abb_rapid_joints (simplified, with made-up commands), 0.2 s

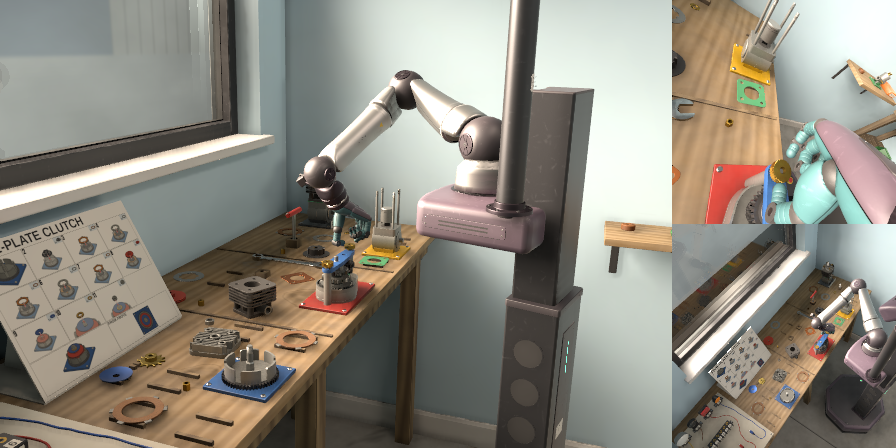R joints 30 75 62 112 96 -96 2, 406 15 113, 0 0 -100, -25 -97 0, 20, tips 17 22 106, 17 72 107, 6 44 74, -10 40 66, -21 39 59. Torso joints 814. Base. Camera -512 1399 618, 55 -79 -26, -82 -57 1
MoveAbsJ [29.5,74.7,62.3,112.4,96.2,-95.7,2.0], v10, fine, tool0;
g_MoveTo 20.5;
Set_thumb [16.9,22.3,106.3];
Set_index [16.7,71.8,107.3];
Set_middle [6.4,43.8,74.0];
Set_ring [-9.9,40.0,66.3];
Set_little [-21.0,39.0,59.4];
Set_torso [813.9];
Set_base [0.0,0.0,0.0];

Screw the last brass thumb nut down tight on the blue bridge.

MoveAbsJ [30.9,69.9,58.7,125.1,76.5,-87.9,-18.2], v300, fine, tool0;
g_MoveTo 20.8;
Set_thumb [17.2,21.9,106.3];
Set_index [16.7,72.4,107.4];
Set_middle [6.4,43.4,73.6];
Set_ring [-10.1,40.1,65.4];
Set_little [-20.7,39.0,59.5];
Set_torso [814.8];
